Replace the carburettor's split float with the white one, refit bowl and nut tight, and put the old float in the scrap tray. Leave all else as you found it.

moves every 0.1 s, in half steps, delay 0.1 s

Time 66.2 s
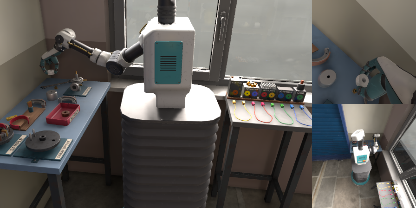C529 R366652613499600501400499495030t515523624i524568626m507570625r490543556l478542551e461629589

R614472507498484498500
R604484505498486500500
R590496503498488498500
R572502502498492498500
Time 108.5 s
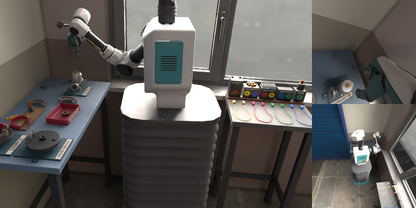C529 R397626616500600500442500581029t514516625i515578625m506543574r490540566l479539559e470632593

hold
hold
hold
hold
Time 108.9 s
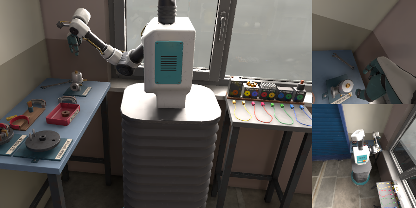C529 R397626616500600500442500581029t514516625i515578625m506543574r490540566l479539559e470632593

done
